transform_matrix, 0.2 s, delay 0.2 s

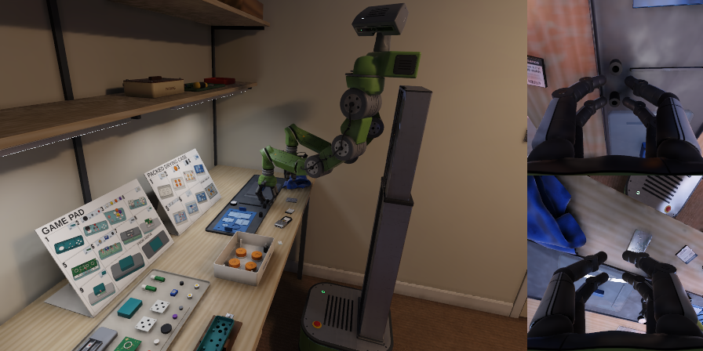R 403 -192 114, 0 0 -100, -40 91 0, 21, tips 18 -18 147, 18 18 147, -18 18 147, -18 -18 147. L 482 -28 29, 0 0 -100, 100 -2 0, 25, tips 18 21 147, 18 -20 147, -18 -20 146, -18 20 147. Base. Camera 82 1399 730, 27 -90 -35, -95 -30 3
right matrix: -0.915 -0.404 -0.002 0.403 -0.404 0.915 -0.003 -0.192 0.003 -0.002 -1.000 0.114; gripper: 0.021; thumb: 0.018 -0.018 0.147; index: 0.018 0.018 0.147; middle: -0.018 0.018 0.147; ring: -0.018 -0.018 0.147
left matrix: 0.018 1.000 -0.003 0.482 1.000 -0.018 0.000 -0.028 0.000 -0.003 -1.000 0.029; gripper: 0.025; thumb: 0.018 0.021 0.147; index: 0.018 -0.020 0.147; middle: -0.018 -0.020 0.146; ring: -0.018 0.020 0.147
base: 0.000 0.000 0.000

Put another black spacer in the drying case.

right index: 0.018 0.019 0.147; middle: -0.018 0.019 0.147; ring: -0.018 -0.018 0.146
left gripper: 0.010; thumb: 0.018 0.012 0.147; index: 0.018 -0.012 0.147; middle: -0.018 -0.012 0.147; ring: -0.018 0.012 0.147
